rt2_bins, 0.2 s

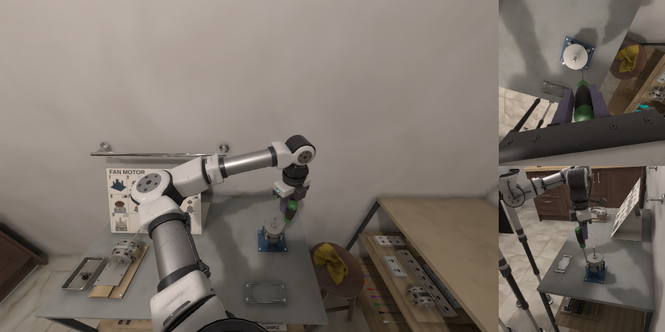R 592 -234 263, 0 0 -100, 31 -95 0, 29. Base. Camera 255 -20 707, 79 -19 -58, -23 -97 0

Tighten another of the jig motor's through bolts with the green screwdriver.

0 128 128 128 128 128 36 210 128 128 128
